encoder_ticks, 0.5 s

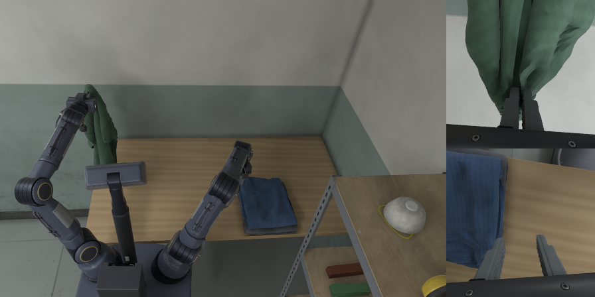R joints 20 12 -2 86 -19 74 -35, 414 -434 262, 0 0 -100, -29 96 0, 40. L joints -49 3 -34 79 -43 28 25, 589 238 612, 98 -1 -22, 1 100 0, 4. Torso joints 518. Base. Camera -730 -224 1603, 71 -8 -70, -3 -100 8
2277,2188,2021,3031,1834,2893,1646,40,1488,2082,1665,2951,1557,2366,2334,4,518,0,0,2048

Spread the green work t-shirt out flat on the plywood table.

2277,2188,2021,3031,1834,2893,1646,40,1476,2089,1665,2990,1505,2355,2396,1,518,0,0,2048
